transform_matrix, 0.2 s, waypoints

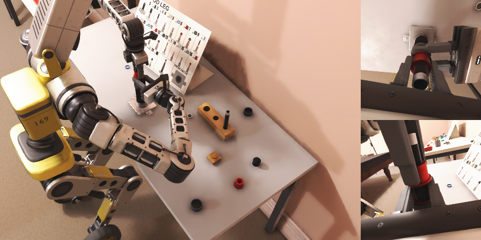R 333 3 161, -18 98 0, 98 18 0, 25. L 334 -1 194, 0 1 -100, -12 -99 0, 33. Base. Camera -117 -929 1186, 35 51 -78, 82 -57 0
right matrix: -0.001 0.984 -0.180 0.333 -0.001 0.180 0.984 0.003 1.000 0.001 0.000 0.161; gripper: 0.025
left matrix: 0.993 -0.118 -0.002 0.334 -0.118 -0.993 0.005 -0.001 -0.003 -0.005 -1.000 0.194; gripper: 0.033
base: 0.000 0.000 0.000

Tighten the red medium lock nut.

right matrix: -0.001 0.983 -0.182 0.333 0.000 0.182 0.983 0.004 1.000 0.001 0.000 0.161; gripper: 0.000
left matrix: 0.623 -0.782 0.000 0.334 -0.782 -0.623 0.004 0.000 -0.003 -0.002 -1.000 0.195; gripper: 0.000
base: 0.001 0.000 0.000
